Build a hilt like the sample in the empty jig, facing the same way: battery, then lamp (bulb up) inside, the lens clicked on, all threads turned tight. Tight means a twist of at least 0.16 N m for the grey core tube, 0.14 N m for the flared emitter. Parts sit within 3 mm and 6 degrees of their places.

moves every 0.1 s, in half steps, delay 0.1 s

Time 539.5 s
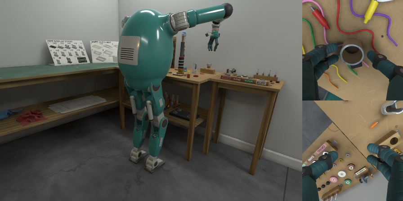C519 R635513654500600500478500598052t500465646i512533647m488534647e623449581 L501563723500600500600500505051t500535645i512466647m488467647e438465715

Lt500493500i500510500m500506500
Lt500495500i500505500m500506500
Li500501500m500502500
Lt500495499i500502499m500503499
L500496500t500493498i500504499m500504499
L501478498
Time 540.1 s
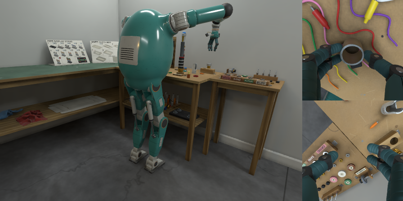C519 R635513654500600500478500598052t500465646i512533647m488534647e623449581 L501563723500600500600500505036t500527646i512474647m488473647e438465715

L505454496500502500500t500493498i500505499m500506498
L517432485500506500500i500506499
L530416470500510500500
L543414457499518502500m500505499e523460498
L549420451499524502500e533462501
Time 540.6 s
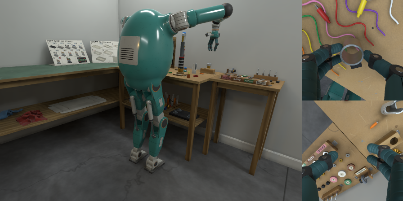C519 R635513654500600500478500598052t500465646i512533647m488534647e623449581 L504549719500600500600500501034t500526645i512475646m488474646e437459715

L554428447499528502500t500492498m500506499e540468501
L557432444500530500500i500507499e545474501
L561430442500532500500t500491497i500507498m500507498e550472500
L557436440499532502500t500491498e556474499
L561434442500532500500e558472496
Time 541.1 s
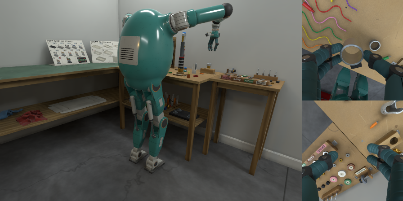C519 R635513654500600500478500598052t500465646i512533647m488534647e623449581 L519530705500600500597500475034t500526645i512475647m488474647e449451715

L561434442498532499500e562470491
L559438441497530501500
L560436439500530500500
L559436441500532500500
L559434441500532500500
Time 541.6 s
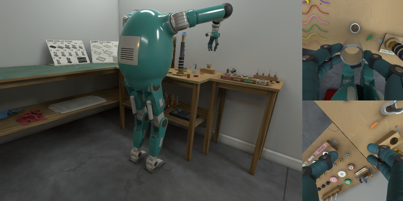C519 R635513654500600500478500598052t500465646i512533647m488534647e623448581 L535512689500600500585500448034t500526645i512475646m488474646e465443712

L561434442500530500500
L559436441500530500500
L560436439500532500500
L560438439500532500500e567470458
L561440437499528502500e568470452
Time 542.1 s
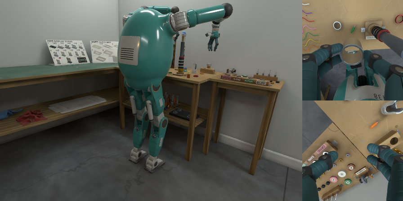C519 R635513654500600500478500598052t500465646i512533647m488534647e623448581 L551495674500600501566501425034t500526645i512475646m488474646e484436704

L563446439500524500500e568476449
L559462441498518499500e562486450
L551482450498512499500e553492456
L535506466
L518526483500502500500
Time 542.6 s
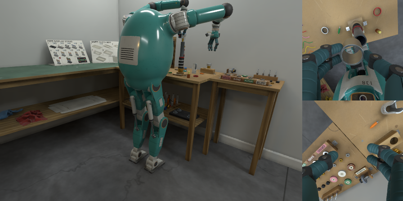C519 R636513654500600500478500598052t500465646i512533647m488534647e623448581 L566483658500600500550500413034t500526645i512475646m488474646e501430691

L506520494
hold
hold
hold
L500506500499496497500
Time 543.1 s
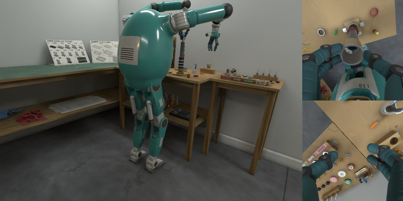C519 R635513654500600500478500598052t500465646i512533647m488534647e623449581 L569486656500600500549500413034t500526645i512475646m488474646e504432690

L500514500498492496500
L499518502
L499522502
L500534500
L501548498
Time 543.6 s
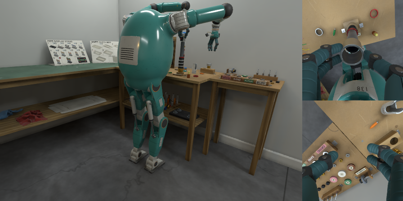C519 R635513654500600500478500598052t500465646i512533647m488534647e623449581 L569490656501600499552498415034t500526645i512475646m488474646e503433692

L500558500
L502564501
L500566500
L500566500
L500568500
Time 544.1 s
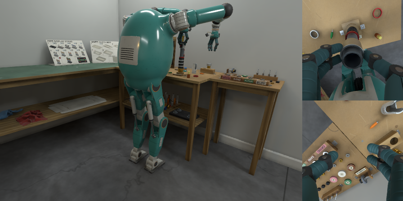C519 R635513654500600500478500598052t500465646i512533647m488534647e623449581 L569505656501600499552498415034t500526645i512475646m488474646e505441694

L500564500
L500548500m500506499
L500532500t500493498i500505499m500504499
L500518500t500498500i500502500m500501500
L500506500t500501500i500499500m500499500
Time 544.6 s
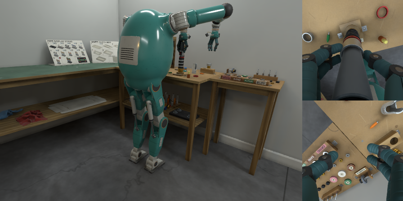C519 R635513654500600500478500598052t500465646i512533647m488534647e623449581 L569520656501600499552498415034t500526645i512475646m488474646e507449696

Lt500502500i500498500m500498500
Lt500503500i500497500m500497500
Lt500504500i500496500m500496500
Lm500497500
Li500497500
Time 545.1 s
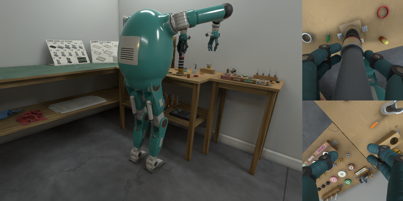C519 R635513654500600500478500598052t500465646i512533647m488534647e623449581 L569521656501600499552498415041t500530646i512472647m488471647e507449696

hold
hold
R498504499 L500496500
R484520494500498500500 L500478500
R470540487e502504489 L500454500
R453562480500496500500e506510484 L500432500
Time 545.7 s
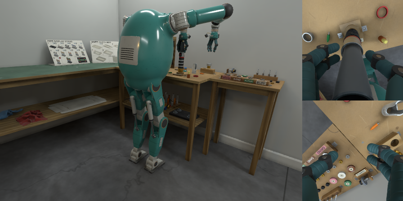C519 R633516653500600500477500597052t500465646i512533647m488534647e624449580 L569517656501600499552498415045t500532646i512469647m488469647e507448696

R441578477500492500500e507518486 L500418500t500503500i500498500m500498500
R434592473499490502500e509528489 L500416500
R435588475500490500500 L499414502t500502500
R435586475500490500500 L493430507
R433588474500490500500 L485448519500498500500
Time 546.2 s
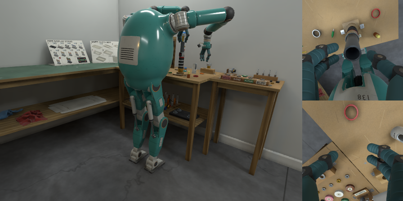C519 R617538647500600500470500595052t500465646i512533647m488534647e625454577 L569496656501600499552498415049t500534646i512468647m488468647e504438693

R437590475502490501500 L468472541500494500500
R445588478502492501500e502538516 L448494564500490500500e437492540
R461574486500494500500 L436510578499486502500e423500547
R478552493 L431516581499482502500
R492528497 L433518583502478501500
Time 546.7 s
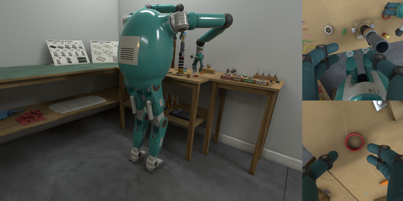C519 R604559642500600500463500593052t500465646i512533647m488534647e626464580 L557492670501600499559498419049t500534646i512467647m488468647e491435701

R498512496499500502500 L434522581502476501500
L443528570502480501500
L452538557499482502500
L465564542499480502500
L473588533502478501500e474532517
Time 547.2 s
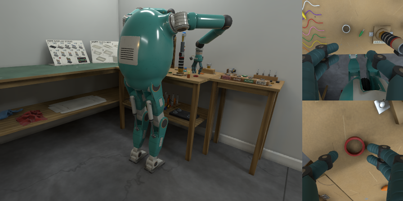C519 R603562642500600500463500593052t500465646i512533647m488534647e626466581 L541500689501600499574499433049t500534646i512467647m488468647e471439710

L483602522502476501500e487538516
L489604517500476500500e496544514
L492606512500478500500e504548512
L493606510501478498500
L494608506500478500500
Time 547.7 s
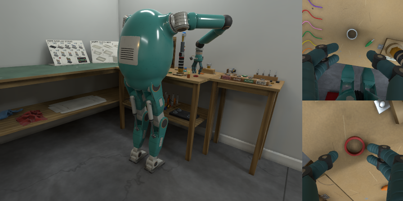C519 R603562642500600500463500593052t500465646i512533647m488534647e626466581 L537528694500600499586500450049t500534646i512467647m488468647e468450714

L496606502500478500500
L499604502502482501500
L501598503503488499500
L499580502501492498500e513540499
L499554502
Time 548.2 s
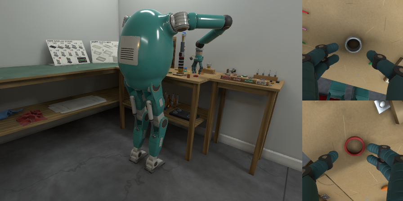C519 R603562642500600500463500593052t500465646i512533647m488534647e626466581 L536555694499600500593501464049t500534646i512467647m488468647e472465715

L500526500
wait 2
L500500500
R499502502
R496514502
R494528501
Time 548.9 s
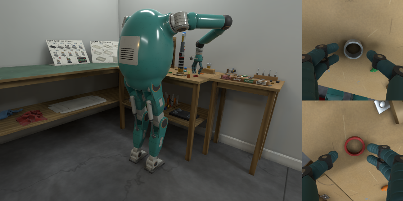C519 R603562642500600500463500593052t500465646i512533647m488534647e626466581 L536560695500600500594500465049t500534646i512467647m488468647e473469715

R496534502
R499528502
R499516502
hold
Ri500501500
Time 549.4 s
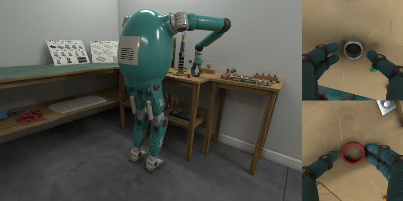C519 R602568642500600500463500593051t500465646i512533647m488533647e625470583 L536560694500600500594500465049t500534646i512467647m488468647e473469715

R501502498t500504500i500496500m500496500
Rt500505500i500495500m500495500
Rt500505500
Rt500505500i500495500m500495500
Rt500505500i500495500m500495500
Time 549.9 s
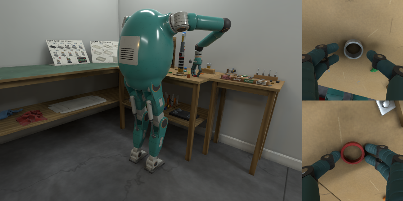C519 R602568642500600500463500593043t500470646i512530647m488530646e625470583 L536561695500600500594500465049t500534646i512467647m488468647e473469715

Rt500504500i500495500m500495500
Ri500498500m500499500
Rt500506498i500496499m500497499
Rt500509497i500493498m500494498
hold
R501498498t500508498i500492499m500493499
R501478498
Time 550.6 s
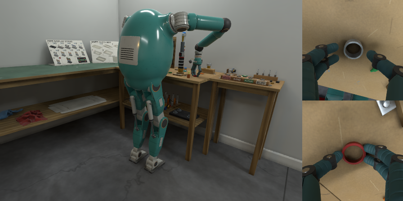C519 R602568642500600500463500593036t500474645i512527646m488527646e625471583 L536560694500600500594500465049t500534646i512467647m488468647e473469715

R500452500
R499422502500496500500i500493498
R499402502500494500500e501440481
R498392503500490500500
R496390502500488500500
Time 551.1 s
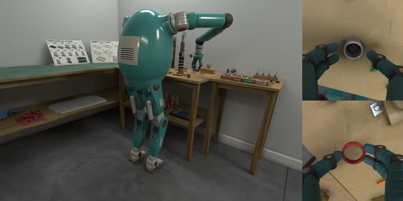C519 R602553642500600500461500592036t500474645i512527647m488526647e626462579 L536560695500600500594500465049t500534646i512467647m488468647e473469715

R495390504500488500500
R493392503499488502500
R491392503499486502500e489448488
R489390505500486500500e487448491
R486392507498486499500e485452497
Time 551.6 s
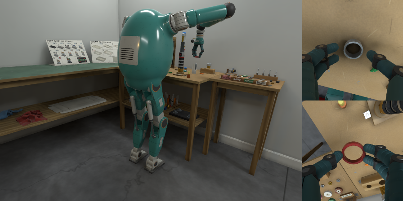C519 R600524643500600500451499587036t500473645i512527646m488526647e624447574 L536560694500600500594500465049t500534646i512467647m488468647e473469715

R480396508498486499500e485458504
R468410515499488502500e484462513
R456426519499488502500
R439434526500488500500
R424440531500488500500
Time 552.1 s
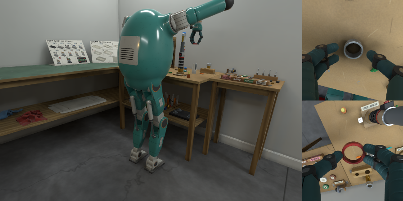C519 R593498645500600500440500580036t500473645i512527646m488526647e620436576 L536560694500600500594500465049t500534646i512467647m488468647e473469715

R417442534500488500500
R420450533500490500500e463466555
R431476528500492500500
R448504520
R471530512499498502500
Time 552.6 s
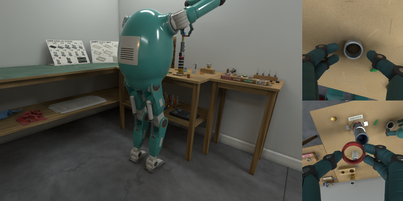C519 R573485654501600500432500574036t500473645i512527646m488526647e612428590 L536560695500600500594500465049t500534646i512467647m488468647e473469715

R487538506 L500500500
R497528501
hold
hold
hold
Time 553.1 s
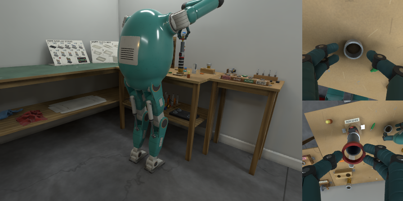C519 R569491655500600500432500573036t500473645i512527646m488526647e611431594 L536560695500600500594500465049t500534646i512467647m488468647e473469715

R502512501
R502524501
R502532501
R500532500
R498548499e506514506
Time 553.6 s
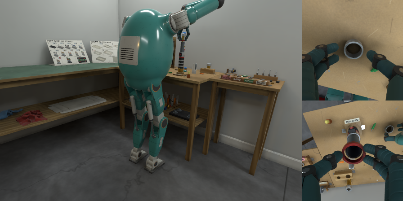C519 R569495655500600500432500573036t500473645i512527646m488526647e612433595 L536560695500600500594500465049t500534646i512467647m488468647e473469715

R500564500e506520509 L501502498
R500572500 L502516494
R500568500 L504530491
R500558500 L501540491
R500540500 L501534496
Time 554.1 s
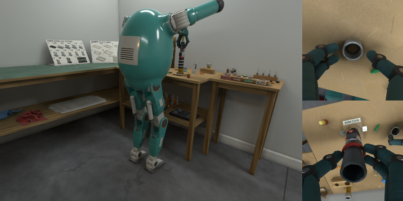C519 R569511655500600500432500573036t500473645i512527646m488526647e614439598 L536564693500600500594500465049t500534646i512467647m488468647e474471715

R500518500 L500518500
R500506500
R500500500 L500500500
Rt500506499i500495499m500495499 Lt500495500i500504500m500504500
Rt500502500i500498500m500498500 Li500505500m500505500
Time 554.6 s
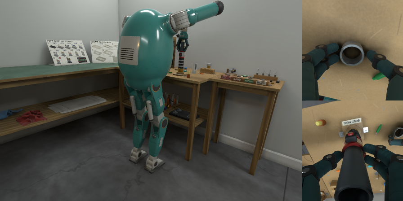C519 R569517655500600500432500573036t500473645i512527646m488526647e614442599 L537568693500600500594500465049t500534646i512468647m488468647e475474714

Rt500499500i500501500m500501500 Lt500494500i500505500m500505500
Rt500498500i500502500m500502500 Lt500494500i500505500m500505500
Rt500497500i500504500m500504500 Lt500495500i500505500m500505500
Rt500496500i500504500m500504500 Lt500497499i500503499m500503499
Lt500494498i500504499m500505499
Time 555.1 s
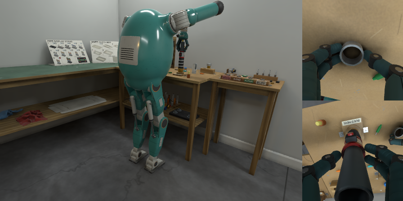C519 R569517655500600500432500573042t500470646i512530647m488529647e614442599 L536568693500600500594500465036t500527646i512474647m488474647e475474714

Lt500491497i500506498m500506498
hold
Rt500499500 Lt500491498i500507499m500507499
R500496500 L500496500
R500478500 L500476500
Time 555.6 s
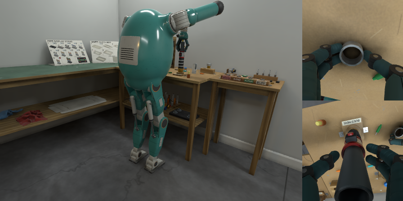C519 R569517655500600500432500573047t500467646i512532647m488531647e614442599 L536568693500600500594500465034t500525645i512475646m488474647e475474714

R500456500 L500452500i500507498m500507498
R500434500e493464486 L501424498500504500500
R500420500t500505500i500496500m500496500e489458483 L501404498499506502500
R500414500i500495500m500495500e488460485 L501392498499510502500
R501416498t500505500i500495500m500495500e489464483 L502390497500514500500
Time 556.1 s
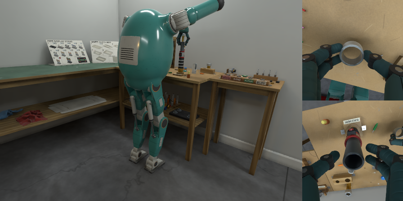C519 R569501655500600500432500573044t500469646i512530647m488530647e613435596 L537550693500600500593500463034t500526646i512475646m488475646e473465715

R507428490t500506500i500495500m500495500 L504392493500514500500
R516442477500502500500t500505500i500495500m500495500 L507392493500514500500
R530476455500508500500t500503499i500498499m500498499 L508394491499516502500
R543510440500514500500t500506498i500495499m500495499 L511392488499516502500e502444487
R550536430500518500500t500502500i500499500m500499500 L517394482499514502500e508444484
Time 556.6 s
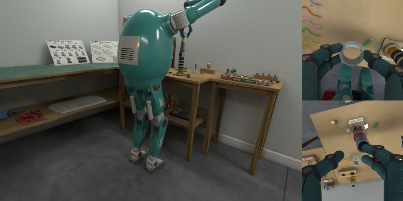C519 R574488649500600500435500576030t500476645i512524646m488523646e613429587 L538521691500600500586500450034t500526646i512475646m488475646e469450714

R552550426500520500500t500504500i500497500m500497500 L521398476500514500500
R553552425500522500500t500498501i500500501m500500501e523524415 L530416462500514500500
R552554426498522499500e518522411 L539434452502514501500
R550556425498522499500e513524412 L553452439501514503500
R549560427500522500500e509528412 L563462427499514502500
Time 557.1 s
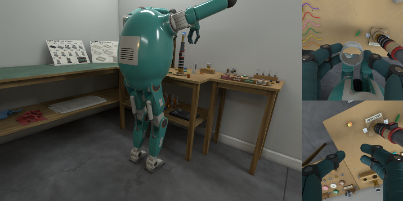C519 R587501629500600500451500587027t500478645i512522647m488522647e621435565 L546498682500600500579500439034t500526646i512475646m488475646e475438708

R543572440500522500500 L567468422500514500500
R534582453500522500500 L567466422501514498500
R523594465500520500500 L564472425498512499500
R517598475500520500500 L560482429498508499500
R510600485498518499500 L543500450500504500500
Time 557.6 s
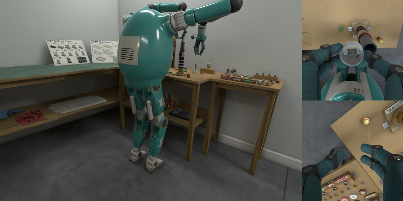C519 R597523615500600500469500595028t500477645i512522647m488522647e623444548 L564490661500600500571500430034t500526646i512475646m488475646e496433697

R506596492498514499500e513532521 L526514472
R502576497500508500500 L511514491
R501552498
R498528499
hold
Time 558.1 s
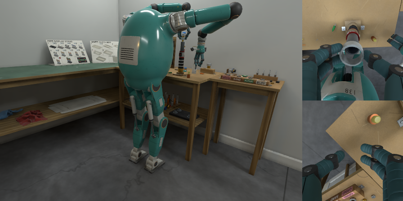C519 R598543614500600500477500597028t500477645i512522647m488522647e626452552 L569492656500600500570500429034t500526646i512475646m488475646e504434691

R500500500
hold
L500502500
L498512499
L499522497
L499526497
L500530500
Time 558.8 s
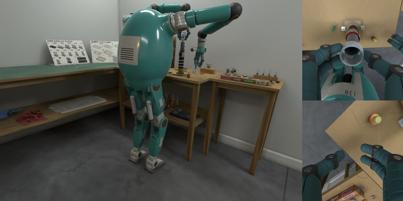C519 R598543614500600500477500597028t500477645i512522647m488522647e626453552 L569494656500600500570500429034t500526646i512475646m488475646e504435691

L500542500
L500558500
L500566500
L499564502
L500550500e504518505
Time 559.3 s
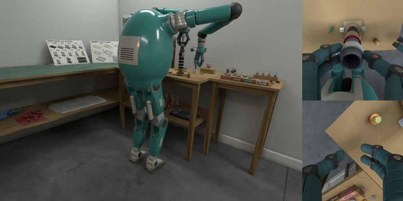C519 R598543614500600500477500597028t500477645i512522647m488522647e626453552 L569507655499600500570500429034t500526646i512475646m488475646e506441693

L500536500t500493498i500504499m500505499
L500518500t500498500i500502500m500502500
Lt500501500i500499500m500499500
L500500500t500502500i500498500m500498500
Lt500503500i500497500m500497500
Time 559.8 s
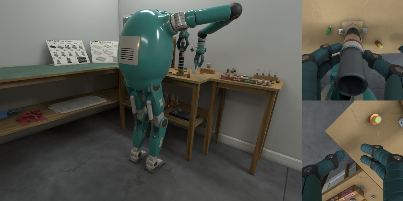C519 R598543614500600500477500597028t500477645i512522647m488522647e626453552 L569515656500600500570500429036t500527646i512474647m488474647e507444694

Lt500504500i500496500m500496500
Lt500504500
hold
hold
hold
L500496500
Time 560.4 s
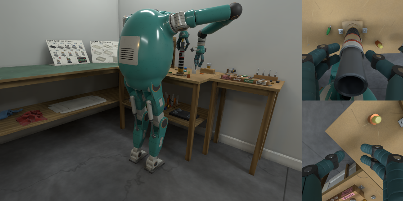C519 R598543614500600500477500597028t500477645i512522647m488522647e626453552 L569515656500600500570500429045t500532646i512470647m488469647e507444694

L500476500
L500450500
L500426500
L500414500t500504500i500496500m500496500
L499416504i500495500
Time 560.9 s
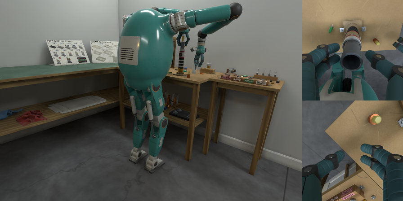C519 R598543614500600500477500597028t500477645i512522647m488522647e626453552 L569503656500600500570500429046t500532646i512469647m488469647e506440693

L498428513500498500500i500496500
L499460538500490500500m500498500
L499494559499480502500
L500520568499472502500
L501528563500464500500
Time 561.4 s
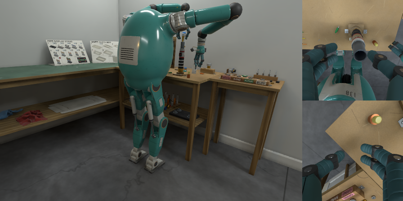C519 R598543614500600500477500597028t500477645i512522647m488522647e626453552 L568492665499600499577500436053t500536646i512465647m488465647e501434693

L499530552500462500500
L499530545497462501500
L498530542497462501500
L499530540500462500500e491506511
L500528539500462500500
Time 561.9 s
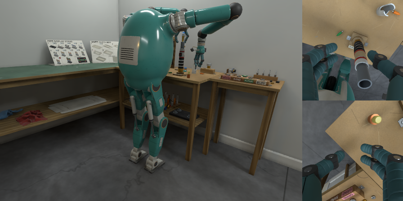C519 R598543614500600500477500597028t500477645i512522647m488522647e626453552 L568500678499600497594500467053t500536646i512465647m488465647e498439698

L499528538498462499500
L498528539498462499500
L496530538497462501500
L496530538497462501500
L494530537500462500500
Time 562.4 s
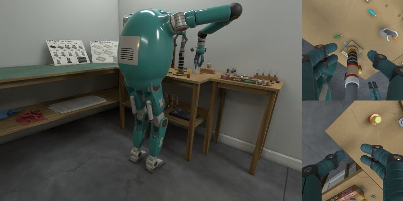C519 R598543614500600500477500597028t500477645i512522647m488522647e626453552 L568508688500600495600500502053t500536646i512465647m488465647e495442702

L493530539500462500500
L492530538498462499500
L492530538498462499500
L492530538498462499500
L490530537498462499500
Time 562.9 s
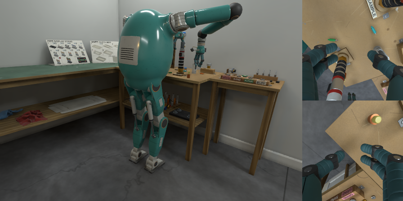C519 R598543614500600500477500597028t500477645i512522647m488522647e626453552 L566516698502600494593500537053t500536646i512465647m488465647e492446705

L488532535499462497500
L487530534499462497500
L487530534498462499500
L485530536498462499500
L484530535499462497500e483506508
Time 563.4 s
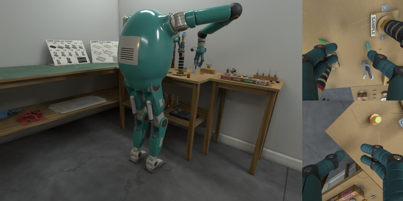C519 R598543614500600500477500597028t500477645i512522647m488522647e626453552 L562524708505600494574500567053t500536646i512465647m488465647e488450708

L482530534499462497500
L482530534498462499500
L479532534498460499500
L481528533499462497500
L479528532499462497500
